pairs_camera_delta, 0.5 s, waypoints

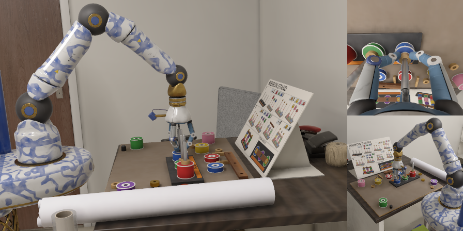R 20 109 1361, 4 98 21, 43 -20 88, 23, tips 0 -19 146, 16 9 146, -18 10 146. Base. Camera 449, -5 -98 -20

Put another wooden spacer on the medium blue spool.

position x=+0 y=+2 z=+1 rotation rx=+0.0 ry=+0.1 rz=-0.1 grip=+7 thumb thumb_x=+0 thumb_y=-4 thumb_z=+0 index index_x=+3 index_y=+2 index_z=+0 middle middle_x=-3 middle_y=+2 middle_z=+0 | base forward=+0 left=+0 turn_left=+0.0
